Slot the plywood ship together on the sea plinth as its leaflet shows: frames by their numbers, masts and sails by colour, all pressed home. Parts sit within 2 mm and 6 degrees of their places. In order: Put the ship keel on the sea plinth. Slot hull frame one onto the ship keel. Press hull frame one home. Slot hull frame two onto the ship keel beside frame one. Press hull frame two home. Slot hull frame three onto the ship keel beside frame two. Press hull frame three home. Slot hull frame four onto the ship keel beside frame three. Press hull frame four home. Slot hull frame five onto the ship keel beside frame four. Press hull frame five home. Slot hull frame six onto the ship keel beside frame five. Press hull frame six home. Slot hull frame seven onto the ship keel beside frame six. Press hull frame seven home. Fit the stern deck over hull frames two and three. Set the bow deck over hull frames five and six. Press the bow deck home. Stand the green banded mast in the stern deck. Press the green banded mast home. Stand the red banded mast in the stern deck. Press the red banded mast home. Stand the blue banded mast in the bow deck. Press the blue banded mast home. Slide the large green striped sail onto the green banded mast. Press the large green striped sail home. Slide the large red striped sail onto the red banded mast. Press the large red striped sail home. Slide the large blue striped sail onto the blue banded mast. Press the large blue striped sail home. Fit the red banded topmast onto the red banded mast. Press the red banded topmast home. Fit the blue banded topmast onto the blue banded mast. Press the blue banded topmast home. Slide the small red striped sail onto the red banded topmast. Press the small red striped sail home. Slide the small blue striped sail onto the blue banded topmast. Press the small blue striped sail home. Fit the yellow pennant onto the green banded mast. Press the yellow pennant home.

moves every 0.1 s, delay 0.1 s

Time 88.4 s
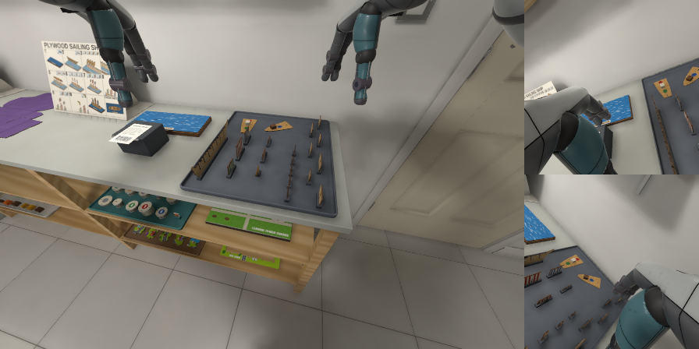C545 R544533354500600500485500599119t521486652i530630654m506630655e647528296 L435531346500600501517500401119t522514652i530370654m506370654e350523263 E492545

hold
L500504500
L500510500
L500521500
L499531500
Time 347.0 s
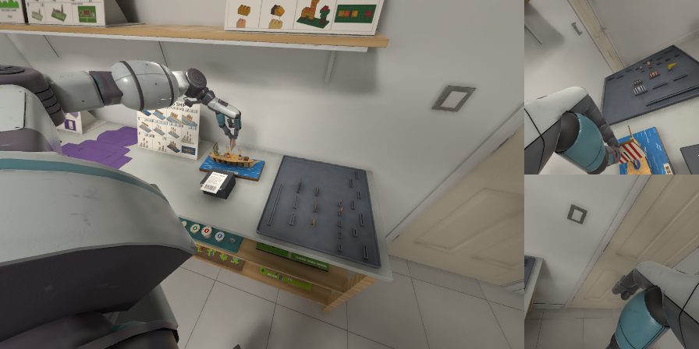C544 R640537275500600500573500568119t521486652i530630654m506630655e645542162 L461607429509600498400509501000t522452653i525433655m509445582e369537344 E548544

L486505511
L494505505
hold
hold
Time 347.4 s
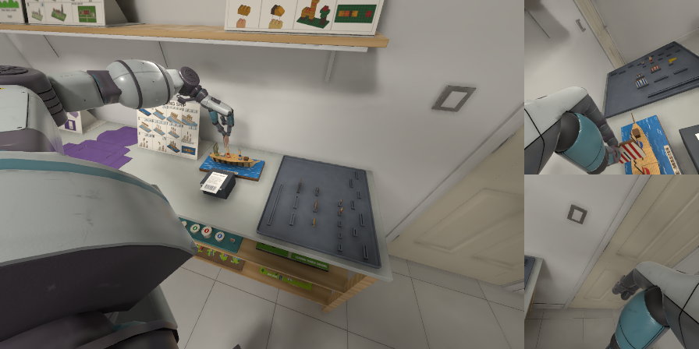C544 R640537275500600500573500568119t521486652i530630654m506630655e645542162 L455608433509600498400509500000t522452653i525433655m509445582e370537344 E548544

L500500500501500500500
hold
hold
L499502500499501500500
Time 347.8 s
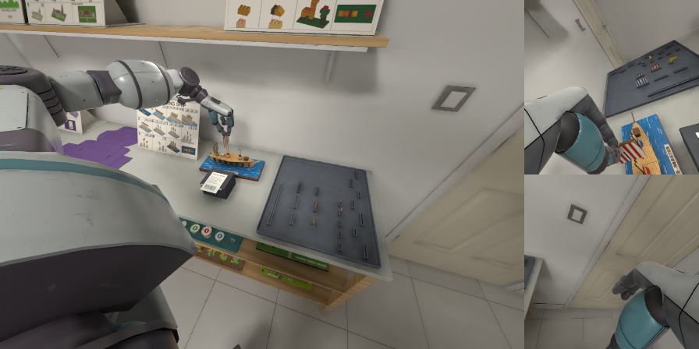C544 R640537275500600500573500568119t521486652i530630654m506630655e645542162 L455608434509600499400509500000t522452653i525433655m509445582e370537344 E548544

L499504500499502499500
L499505500499502498500
L498504500498502498500
L499503500
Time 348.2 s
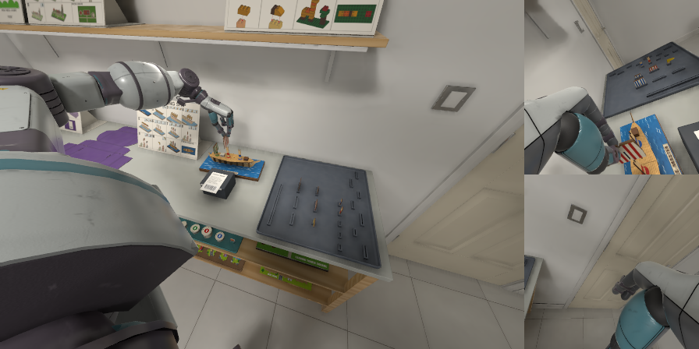C544 R640537275500600500573500568119t521486652i530630654m506630655e645542162 L455609433510599497401510502000t522452653i525433655m509445582e370538345 E548544

L500503500
L501502500
L501502500
L501503500
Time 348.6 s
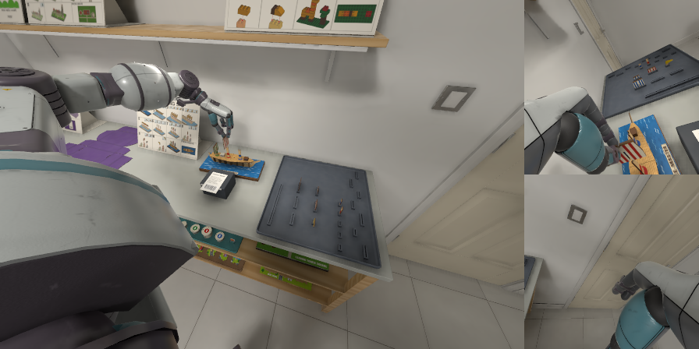C544 R640537275500600500573500568119t521486652i530630654m506630655e645542162 L455610433511599496401511503000t522452653i525433655m509445582e371538345 E548544

L500504500
L499503500
hold
hold
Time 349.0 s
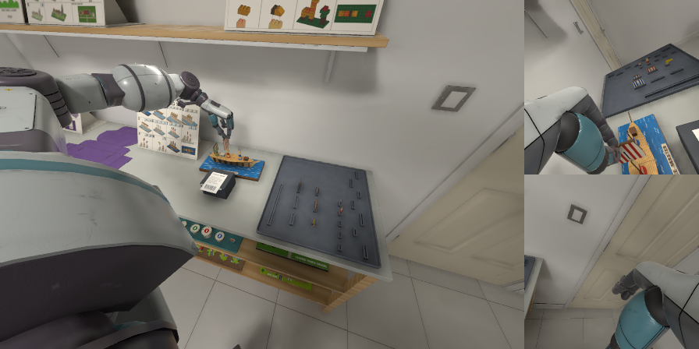C544 R640537275500600500573500568119t521486652i530630654m506630655e645542162 L455612433511599496401511503000t522452653i525433655m509445582e371538345 E548544

hold
L500502500
L500505500
L500509500
L500512500
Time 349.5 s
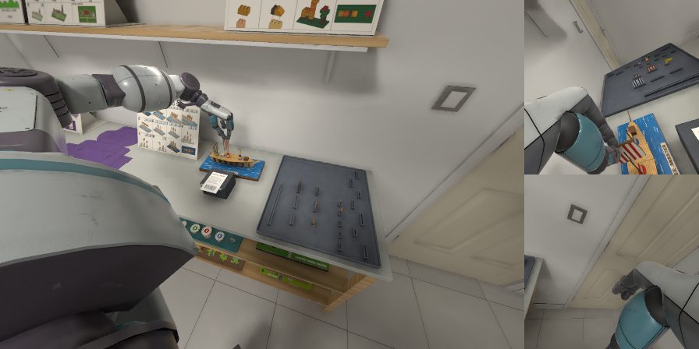C544 R640537275500600500573500568119t521486652i530630654m506630655e645542162 L455614433511599496401511503000t522452653i525433655m509445582e371539346 E548544

L500513500
L500512500t502495499m500499499
L500510500
L500508500
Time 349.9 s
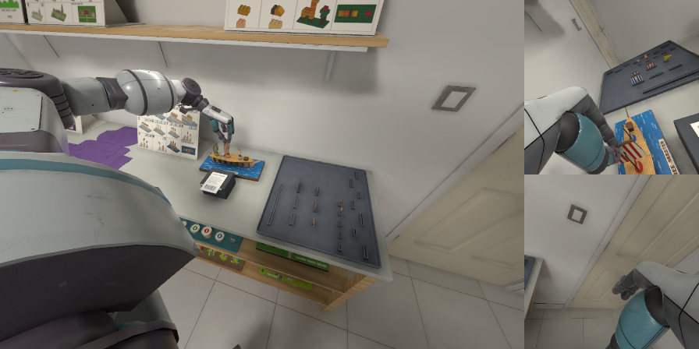C544 R640537275500600500573500568119t521486652i530630654m506630655e645542162 L455618433511599496401511503000t522452653i525433655m509445581e372539346 E548544

L500507500
L500507500
L500505500
hold
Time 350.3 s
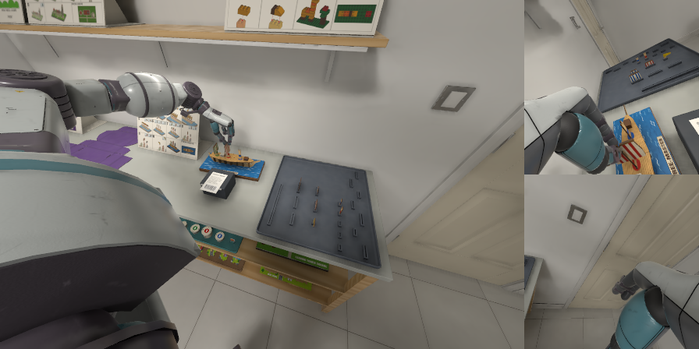C544 R640537275500600500573500568119t521486652i530630654m506630655e645542162 L455621434511599496401511503000t522452653i525433655m509444581e373540347 E548544

hold
Lt501497499i501503499
L500500500t501500500i500501500
Lt500501500i500499500
Lt500501500
Lt500501500i500499500
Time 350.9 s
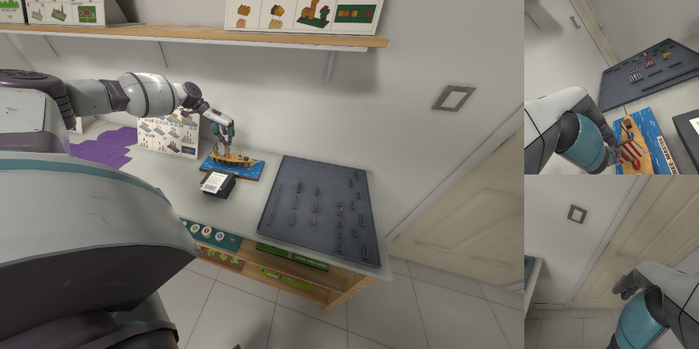C544 R640537275500600500573500568119t521486652i530630654m506630655e645542162 L455621433511599496401511503000t522453653i525432655m509444581e373540347 E548544

Lt500501500i500499500
Lt500505500i499494500m500500501
Lt500508500i499491500m500501506
Li499491500m500503506
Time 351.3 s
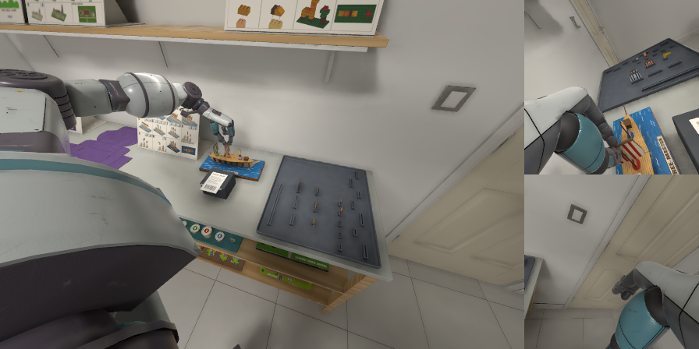C544 R640537275500600500573500568119t521486652i530630654m506630655e645542162 L455621433511599496401511503002t522458653i524427655m509445583e373540347 E548544

Lm500500504
Lm500500503
Lt500501500m500500503
Lm500500503
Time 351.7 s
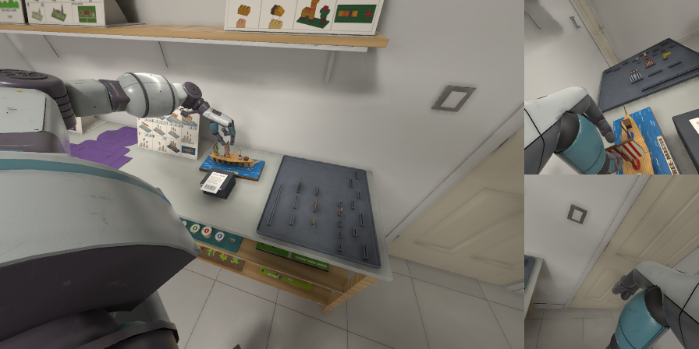C544 R640537275500600500573500568119t521486652i530630654m506630655e645542162 L455621433511599496401511503008t522462653i524421655m509446589e373540347 E548544

Lm500500503
L500496500m500500503
L500489500
L499485500501503500500
L496486499501506500500
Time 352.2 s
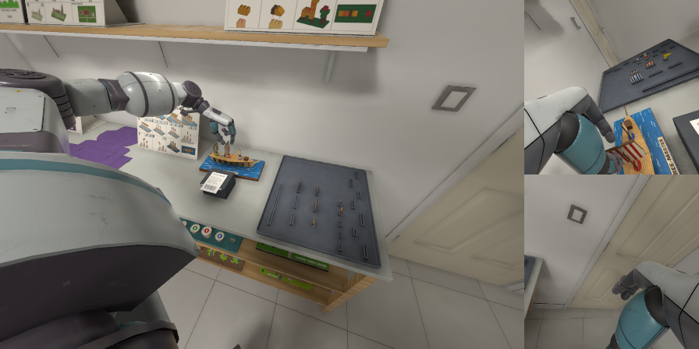C544 R640537275500600500573500568119t521486652i530630654m506630655e645542162 L455618433511599496401511503008t522462653i524421655m509446592e372539346 E548544

L493491499501510499500
L491497499500514499500
L491501499500515500500
L493502499500513500500
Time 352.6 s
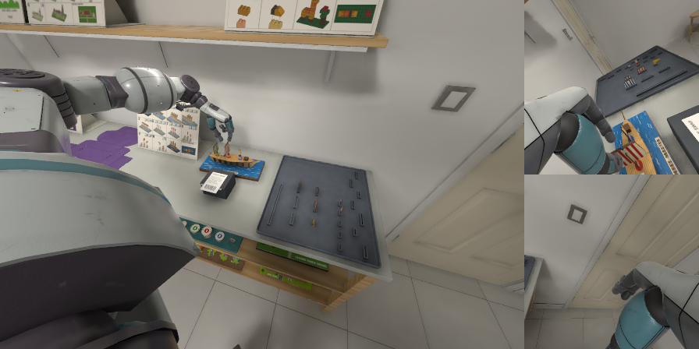C544 R640537275500600500573500568119t521486652i530630654m506630655e645542162 L452615433511599496403512519008t522462653i524421655m509446592e374541348 E548544

L495502499500510500500
L496504499500506500500
L498507499
L499509499
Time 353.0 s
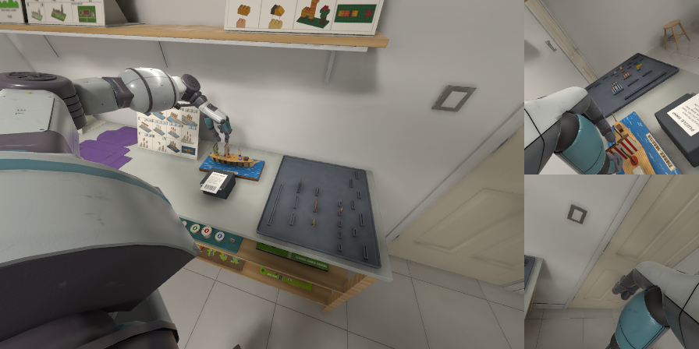C544 R640537275500600500573500568119t521486652i530630654m506630655e645542162 L449616432511599495406512531008t522462653i524421655m509446592e376542350 E548544

L500507500
hold
hold
L501503501500506501500
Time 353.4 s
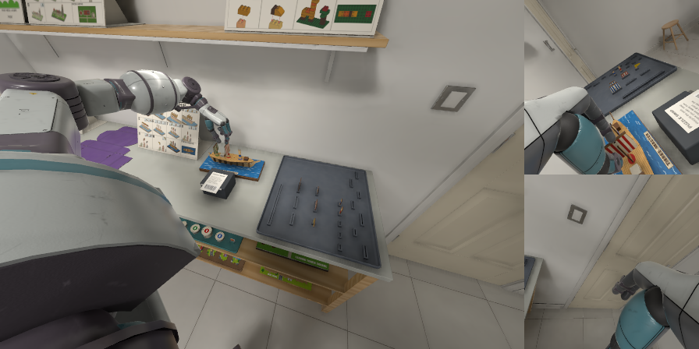C544 R640537276500600500573500568119t521486652i530630654m506630655e645542162 L449618432511599495406512531008t522462653i524421655m509446592e376542350 E548544

L501504502500510500500
L502506502500508500500
L500508502
L500509500
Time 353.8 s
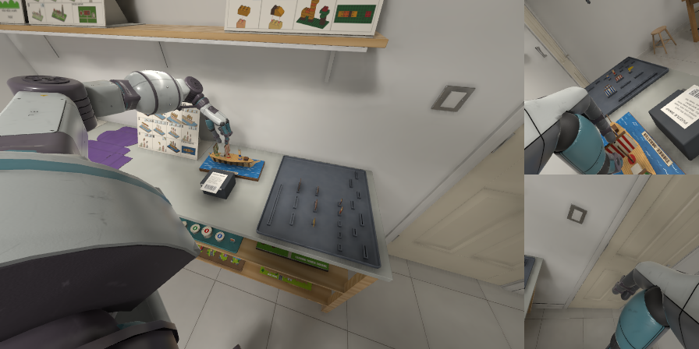C544 R640538276500600500573500568119t521486652i530630654m506630655e645542162 L450618433512599494409513540008t522462653i524422655m509446592e379544353 E548544

L499511500i499499500
hold
L499510502
Li499498501
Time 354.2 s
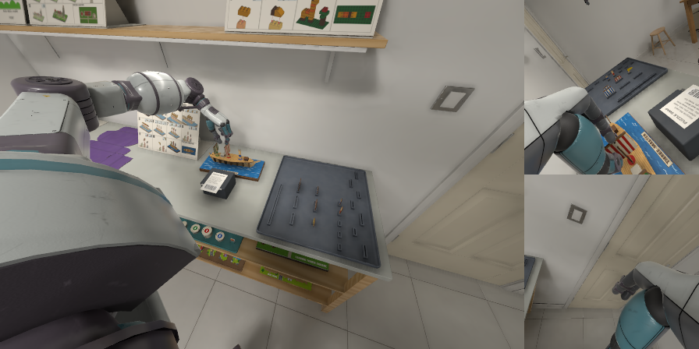C544 R640538276500600500573500568119t521486652i530630654m506630655e645542163 L450619433512599494409513540008t522462653i524423654m509446592e380545353 E548544

hold
L499509501t500503500i499494501
L499501501t500504500i499493501
L501493501i499493501
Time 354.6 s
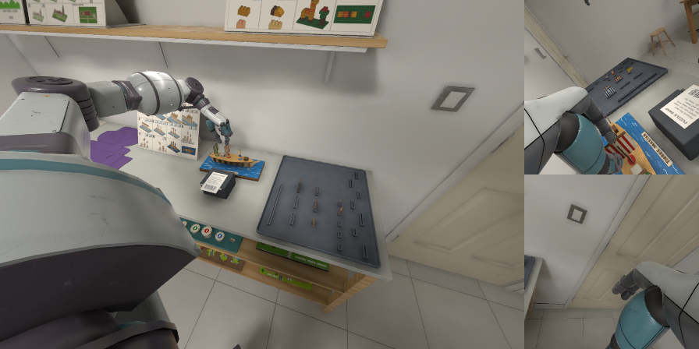C544 R640538276500600500573500568119t521486652i530630654m506630655e645542162 L450619433512599494409513540010t521464653i523421654m509446592e379544353 E548544

L514484496i499494501
L528480489501498501500i500499500
L541489482500495501500i500502500
L548501479500493501500
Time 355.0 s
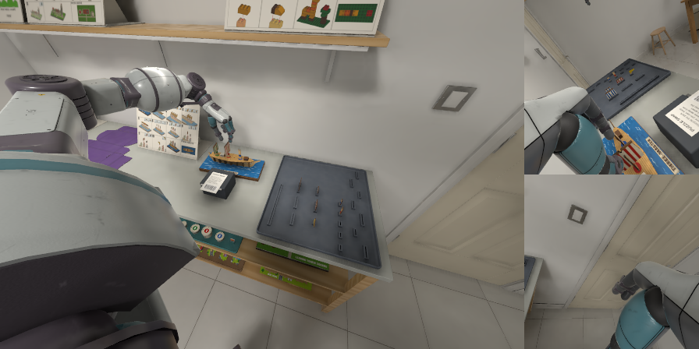C544 R640537275500600500573500568119t521486652i530630654m506630655e645542162 L457613430510599495408512538015t521466653i523415655m509446592e378543351 E548544

L552510478500494500500i500502500
L553513479500494500500
L553514479500494500500
L552513479500494500500
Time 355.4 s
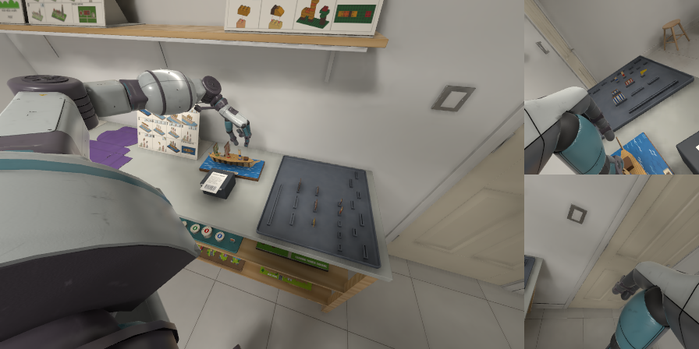C544 R640537275500600500573500568119t521486652i530630654m506630655e645542162 L479617422509599495405510529014t521466653i523417655m509446592e381545353 E548544

L552513478500494499500e512505510
L552513478500495499500
L554513478500494499500
L555516477500494500500
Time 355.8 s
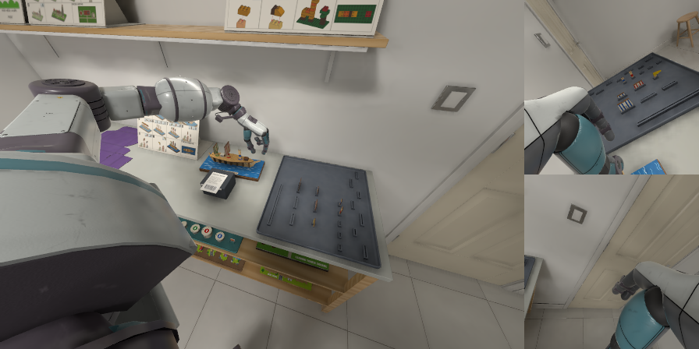C544 R640537276500600500573500568119t521486652i530630654m506630655e645542162 L500622414509599495403510522014t521466653i523417655m509446592e387548358 E548544

L552514479501494500500
L552513478501495500500
L552513478500494500500
L552514478500494500500e528509514
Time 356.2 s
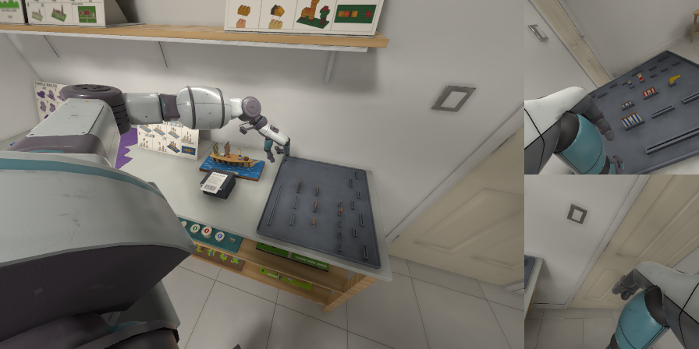C544 R640538276500600500573500568119t521486652i530630654m506630655e645542162 L522628405508600496401509514014t521466653i523417655m509446592e397553364 E548544

L548514480501494500500
L541512483501495499500
L530511487
L518510492
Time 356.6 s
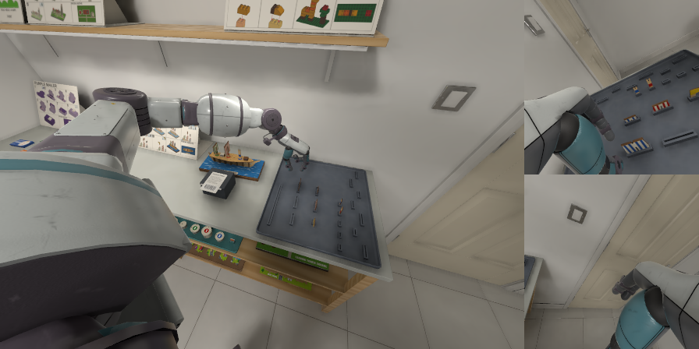C544 R640537275500600500573500568119t521486652i530630654m506630655e645542162 L540632397508600497401509506014t521466653i523417655m509446592e407556368 E548544

L509506497500499500500
hold
hold
hold
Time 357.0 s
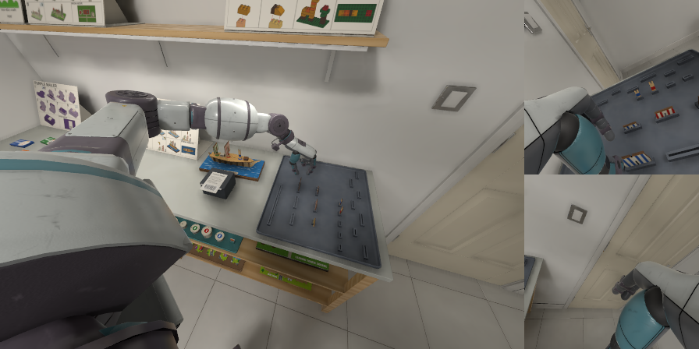C544 R640537275500600500573500568119t521486652i530630654m506630655e645542162 L544634396508600497401509505014t521466653i523417655m509446592e409557369 E548544

L499508498t500497500i501505500
L499516497501501500500t500496500i501507500
L499520497t500496500i501507500
L499517498t500496500i501507500
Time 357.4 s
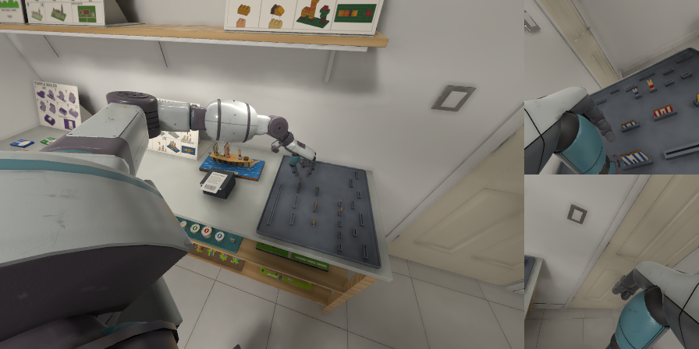C544 R640537275500600500573500568119t521486652i530630654m506630655e645542162 L543639395508600498401508506009t522463653i524423655m509446592e410559369 E548544

L499515499t500496500i501506500
L499514499t500496500i501507500
L500508500t500496500i501507500
L500503500t499496500i500506499
